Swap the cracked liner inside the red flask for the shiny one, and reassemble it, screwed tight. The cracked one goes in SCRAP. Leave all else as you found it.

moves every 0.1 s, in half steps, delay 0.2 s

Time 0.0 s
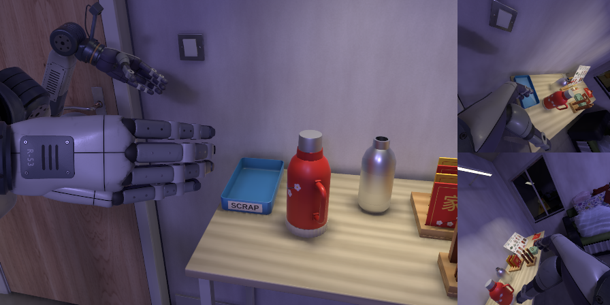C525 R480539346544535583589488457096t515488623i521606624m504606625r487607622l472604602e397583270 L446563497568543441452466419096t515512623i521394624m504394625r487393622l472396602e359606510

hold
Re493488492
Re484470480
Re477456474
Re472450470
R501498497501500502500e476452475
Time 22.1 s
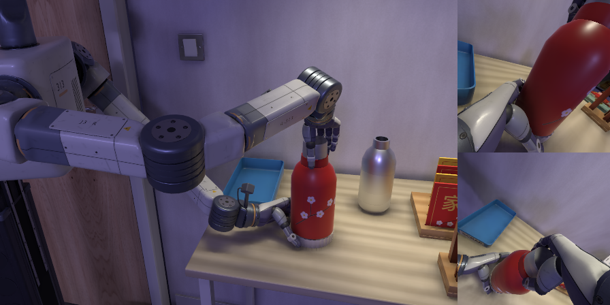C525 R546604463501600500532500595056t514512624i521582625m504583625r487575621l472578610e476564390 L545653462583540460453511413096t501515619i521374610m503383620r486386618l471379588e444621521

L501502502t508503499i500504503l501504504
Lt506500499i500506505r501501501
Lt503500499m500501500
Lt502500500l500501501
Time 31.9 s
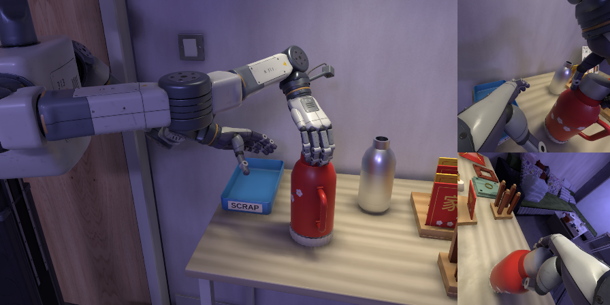C525 R547603463500600500538500407056t514512624i521582625m504583625r487576622l472578610e477556429 L517615480564567463449501414096t515530613i521377613m504377614r488376611l471381590e443617546

R497510499499402503500t502548484i499471494m501485497r501497499e508502381
R497510499499388503500t501549483i499470493
R496510500499382503500
R496510500501380502500r501496499
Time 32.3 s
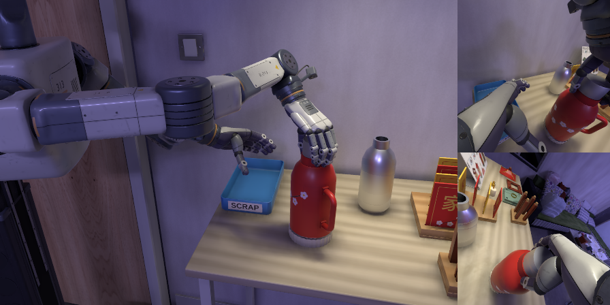C525 R547604463501600500565499424056t518512624i521582625m503583625r488574621l472578610e479554413 L516615480564567462449501414096t515530613i521377613m504377614r488376611l471381590e444617546

R495510498501382502500t500549483r501495499e480514403 Le502500499
R495510498501384502500e481516422
R495510498499392503500e484518446
R497510497500400500500e490526469
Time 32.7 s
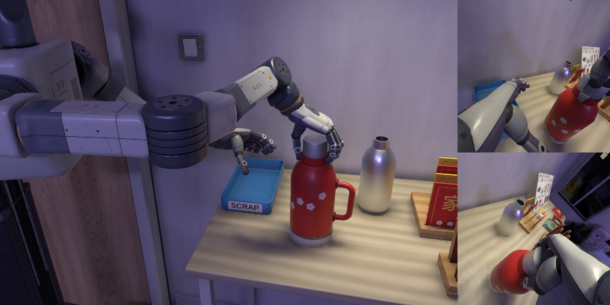C525 R547603463500600500600500504055t518512624i520582625m503583625r488575621l472578610e477556391 L517615480564567462449501414096t515530613i521377613m504377614r488376611l471381590e444617546

R497510497500404500500e496530489
R499510496501408502500t499548484i500471494e502530510
R499510496501406502500e508528531
R499510496501404502500e515520556
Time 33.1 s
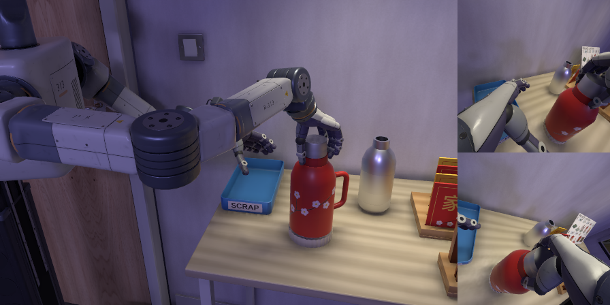C525 R546603463501600499573500568055t517512624i520582625m503583625r488575621l472578610e475560384 L516614480564567462449501414096t515530613i521377613m504377614r488376611l471381590e444617546

R499510498499402503500e517506583
R499510498498412501500t500547485i499472494e518498598
R500510500500426500500e514482604
R500502500501446502500
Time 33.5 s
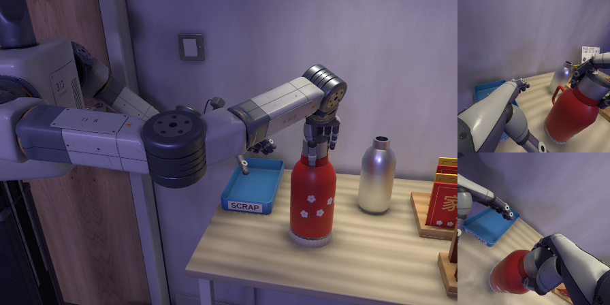C525 R546603462500600499517501599055t515512624i521582625m504583625r488575621l472578610e477563395 L516615480564567463449501414096t515530613i521377613m504377614r488376611l471381590e444617546

R498490501
R498484501498490501500
Rt501546485i500473494m501485497
hold
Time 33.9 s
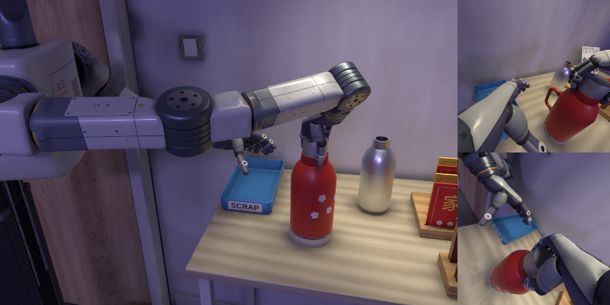C525 R546603462500600500479500598056t514512624i520582625m504583625r488575621l472578610e479559412 L517615480564567463449501414096t515530613i521377613m504377614r488376611l471381590e444617546

hold
R499494503t503545486
Rt504545486
Ri498474495
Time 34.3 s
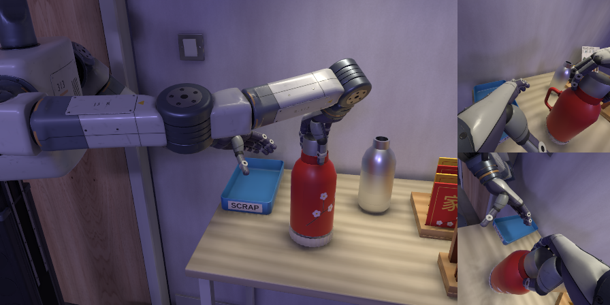C525 R546602462500600499478501598056t512512624i521582625m504583626r488576621l472578610e479558413 L517615480564567463449501414096t515530613i521377613m504377614r488376611l471381590e444617546

Rt504544487r500494499
R498492501502500499500t505544487m500485497
hold
hold
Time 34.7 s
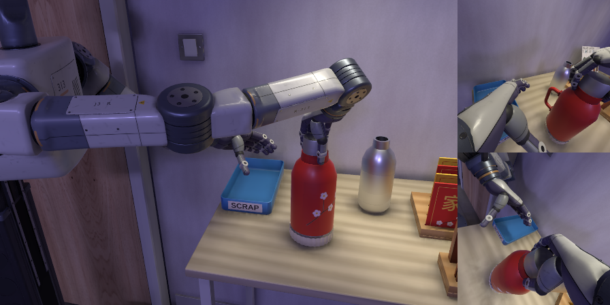C525 R546602462500600499478501598056t513512624i521582625m504583626r488576621l472578610e479558413 L517615480564567463449501414096t515530613i521377613m504377614r488376611l471381590e444617546

Rt504545486m501485497r501494499
hold
hold
hold
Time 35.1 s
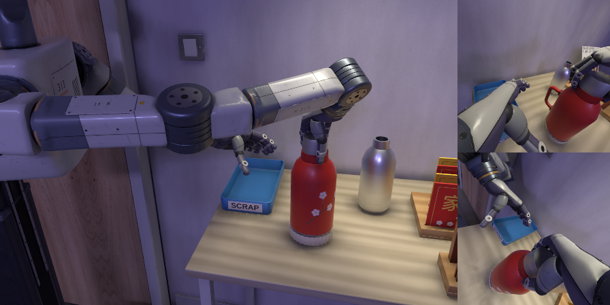C525 R546601463500600500478500598056t514512624i520582625m503583626r487576621l472578610e479558412 L517615480564567463449501414096t515530613i521377613m504377614r488376611l471381590e444617546

R498496501500504500500
R500496500500524500500
R499496498500548500500
R499496496500568500500
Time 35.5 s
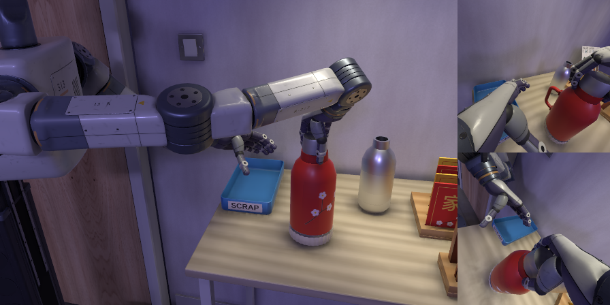C525 R546601463500600500479500598056t515512624i520582625m504583626r487575621l472578610e479558412 L517615480564567463449501414096t515530613i521377613m504377614r488376611l471381590e444617546

R497496499501584497500
R497494503501592497500e478494410
R496494506502592499500
R498494505502592499500
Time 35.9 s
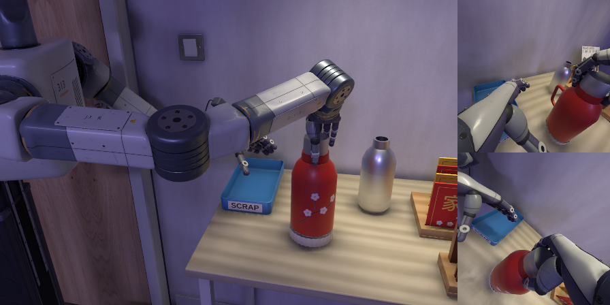C525 R546601462500600499523501597056t515512624i520582625m504583626r487575621l472578610e477562393 L517615480564567462449501414096t515530613i521377613m504377614r488376611l471381590e444617546

R500496504502592499500
R501494502502596499500
R501494502502598499500
R501494504500608500500
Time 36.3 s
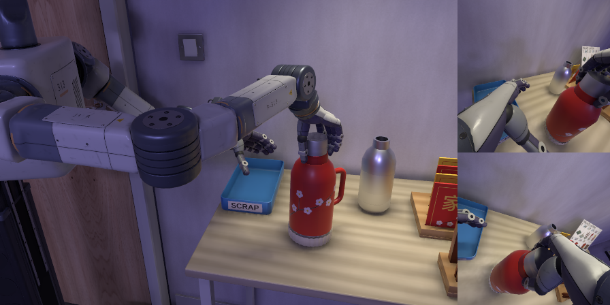C525 R546602463500600499577500564056t515512624i520582625m504583626r487575621l472578610e475558384 L517615480564567462449501414096t515530613i521377613m504377614r488376611l471381590e444617546

R503494503500614500500
R503494501500618500500e518482594
R502496499500620500500
R502494499498620501500
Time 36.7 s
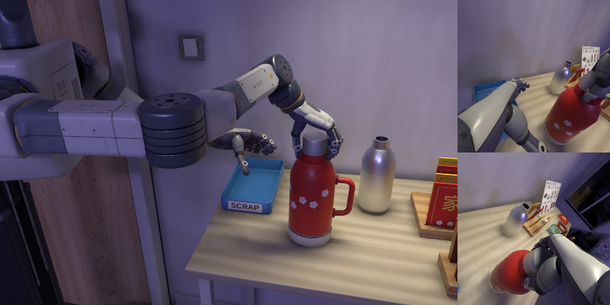C525 R546601463500600500600500506056t515512624i520582625m504583626r487575621l472578610e477554393 L517615480564567463449501414096t515530613i521377613m504377614r488376611l471381590e444617546

R500494500498612501500
R497496499498598501500
R495502498499576503500e486500599
R495514498499542503500t503546485i500472494
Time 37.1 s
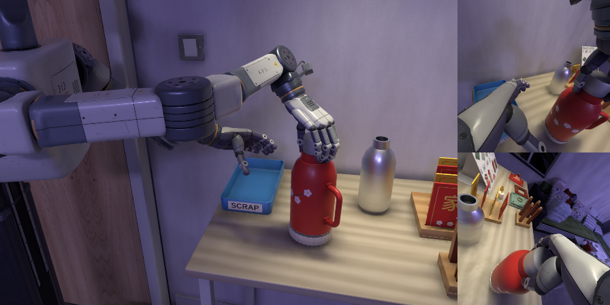C525 R547601463501600501566500425056t515512624i520582625m504583626r487575621l472578610e479554416 L517615480564567463449501414096t515530613i521377613m504377614r488376611l471381590e444618545

R497518499498506501500
R497514499500466500500
R500510500500434500500
R500508500501408502500
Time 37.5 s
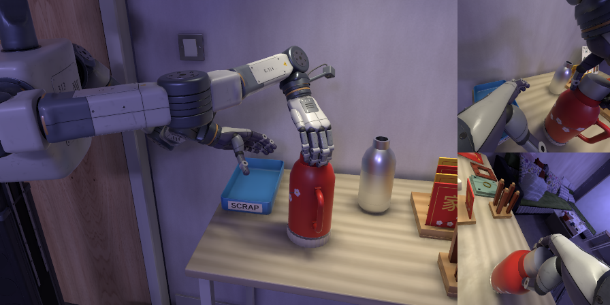C525 R547603463500600500537500407056t515512624i521582625m504583626r487575621l472578610e478555428 L517615480564567462449500414096t515530613i521377613m504377614r488376611l471381590e444618545

R498508501499390503500
R496508501499380503500
R496508500501380502500
R496508500501380502500e480518396
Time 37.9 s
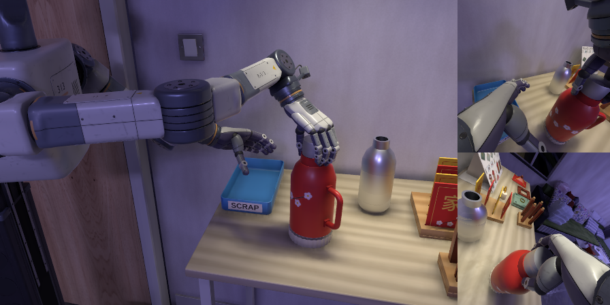C525 R547603463500600500582499442056t515512624i521582625m504583626r487575621l472578610e479554408 L517615480564567462449501414096t515530613i521377613m504377614r488376611l471381590e444618546

R496508500501384502500e479518416
R496508500501392502500e481518439
R496508500501400502500e489522466
R497508499501404502500e495526487
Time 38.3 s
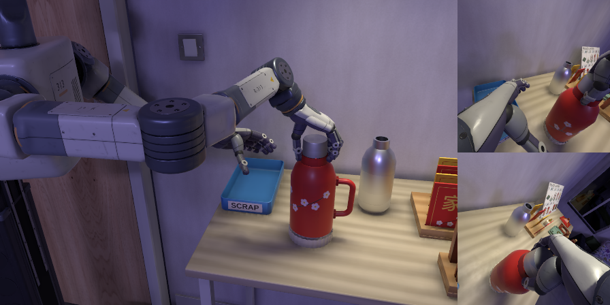C525 R546603463500600499598500520056t515512624i521582625m504583625r487575621l472578610e476557389 L517614480564567463449501414096t515530613i521377613m504377614r488376611l471381590e444617546

R497508499501406502500e500528504
R497508499501406502500
R499508498501404502500
R499508498501402502500
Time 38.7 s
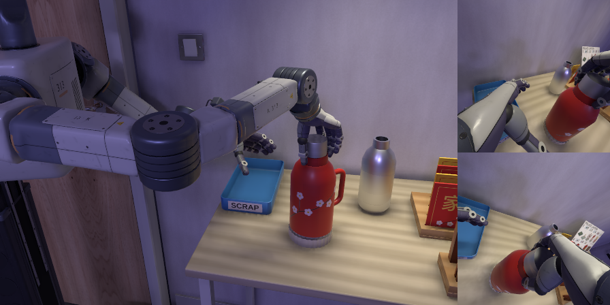C525 R546603463500600499564500577056t515512624i521582625m504583625r487575621l472578610e475561385 L517615480564567463449501414096t515530613i521377613m504377614r488376611l471381590e444617546

R500508500500410500500
R500508500498424501500
R498504501498442501500t501546486i499473495r501496499
R498492501501466502500
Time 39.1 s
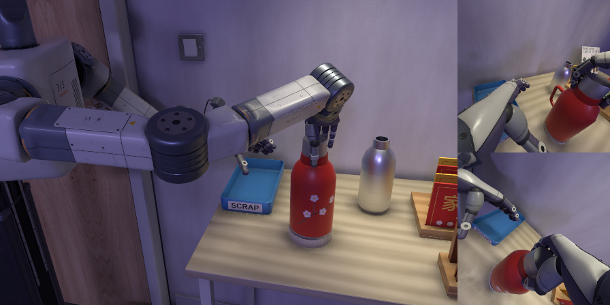C525 R546603462501600500505500600056t516512624i521582625m504583625r487575621l472578610e478563398 L517615480564567463449501414096t515530613i521377613m504377614r488376611l471381590e444617546

R498482501500496500500
R499482498498528501500t502545486r500494499
R497488499500552500500e491512409
R497494499500574500500e484510395
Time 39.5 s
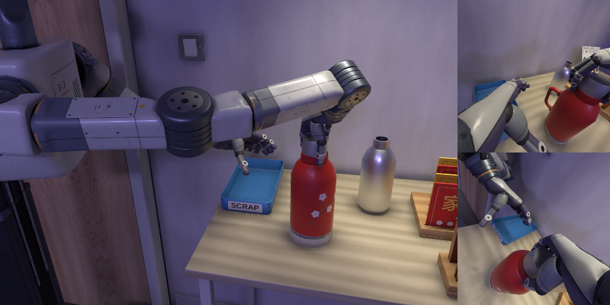C525 R546602463500600500481500598056t514512624i521582625m504583626r488576621l472578610e479560411 L517615480564567462449500414096t515530613i521377613m504377614r488376611l471381590e444617546

R497494503501586497500
R498494505501594497500
R498494505502594499500
R499492503502592499500e492464469
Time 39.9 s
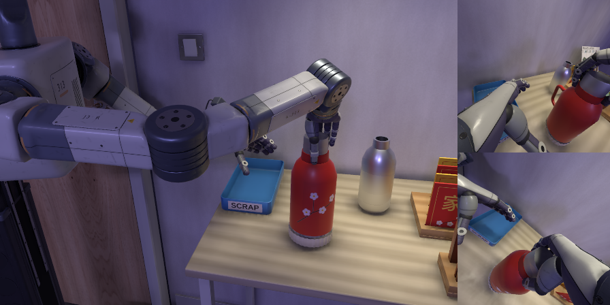C525 R546601462500600498527502596056t514512624i521582626m504583626r487575621l472578610e477562392 L517615480564567462449501414096t515530613i521377613m504377614r488376611l471381590e444617546

R499494503502590499500e498454488
R501494502502588499500
R501494502502590499500t504545486r501495499e508466527
R501496502500600500500
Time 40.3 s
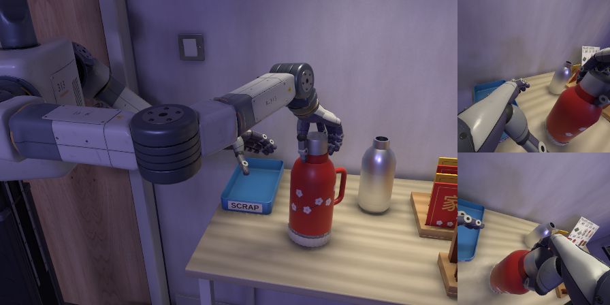C525 R546601463500600499575501567056t514512624i521582626m504583626r487575621l472578610e475556384 L517615480564567463449501414096t515530613i521377613m504377614r488376611l471381590e444617546

R503494503500612500500e518478576
R503494501499618498500e520484597
R503494501499618498500
R500496500498618501500e508498621
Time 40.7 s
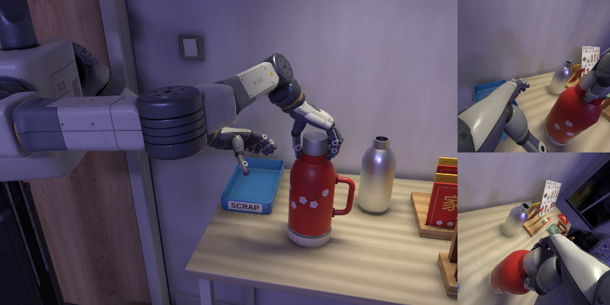C525 R546601463499600500600501496056t514512624i521582626m504583626r487575621l472578610e477551393 L517615480564567463449501414096t515530613i521377613m504377614r488376611l471381590e444617546

R499496498498614501500
R497496499498600501500
R497500499500574500500
R496514500500542500500
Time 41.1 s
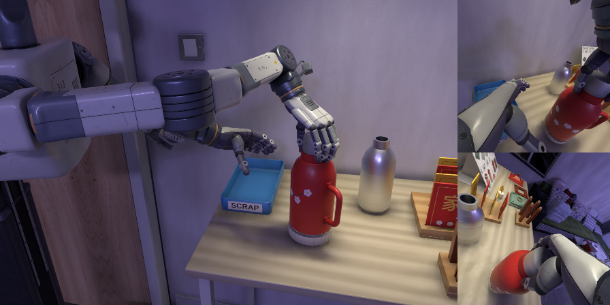C525 R547601463500600500572500431056t514512624i521582626m504583626r487575621l472578610e479550416 L517615480564567463449501414096t515530613i521377613m504377614r488376611l471381590e444617546

R497522499
hold
hold
R499510498t505546486i498473494
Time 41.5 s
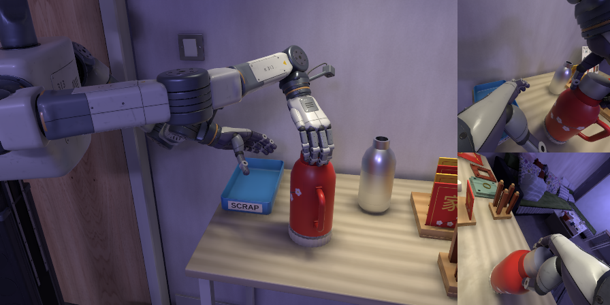C525 R547602463501600500536499407056t514512624i521582626m504583626r487575621l472578610e477553429 L517615480564567463449501414096t515530613i521377613m504377614r488376611l471381590e444617546

R499510498
hold
hold
R497510499499478503500
